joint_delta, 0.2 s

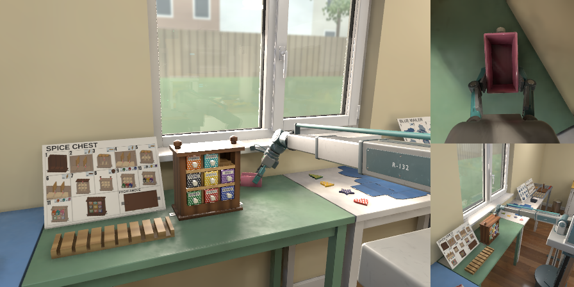R joints 4 83 199 199 29 -72 -72, 954 37 834, 24 44 -87, 88 -48 0, 54. Torso joints 640. Base. Camera -250 652 1318, 92 -31 -23, -32 -95 0

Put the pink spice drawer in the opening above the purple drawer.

R500500500500500500500462
